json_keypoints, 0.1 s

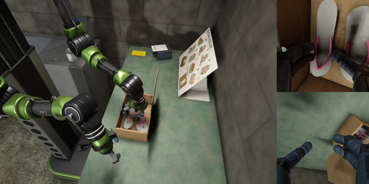R 445 -259 193, 21 21 -96, -52 85 7, 40, tips 0 -29 145, 12 27 146, -12 28 146. L 449 -6 48, -34 1 -94, 94 -1 -34, 27, tips 0 22 145, 12 -22 146, -12 -22 146. Base. Camera 577 -500 804, -12 65 -75, 99 17 0
{"right": {"points": [419.7, -284.1, 307.5, 460.2, -284.5, 190.7, 429.0, -234.0, 194.9], "thumb": [0.0, -29.1, 145.3], "index": [11.5, 27.4, 146.2], "middle": [-11.5, 27.6, 146.2]}, "left": {"points": [490.7, -7.5, 160.4, 471.3, -6.7, 39.7, 427.5, -6.3, 55.7], "thumb": [0.0, 21.8, 144.8], "index": [11.5, -21.9, 145.9], "middle": [-11.5, -22.0, 146.0]}, "base": [0.0, 0.0, 0.000]}

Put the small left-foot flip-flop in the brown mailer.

{"right": {"points": [419.9, -284.1, 307.5, 460.3, -284.8, 190.6, 429.0, -233.9, 194.8], "thumb": [0.0, -29.3, 144.9], "index": [11.5, 27.8, 146.2], "middle": [-11.5, 28.0, 146.2]}, "left": {"points": [489.7, -8.0, 150.9, 463.7, -7.2, 32.7, 434.2, -6.9, 43.4], "thumb": [0.0, 13.8, 142.8], "index": [11.5, -14.9, 143.9], "middle": [-11.5, -14.0, 144.0]}, "base": [-0.1, -0.1, -0.001]}
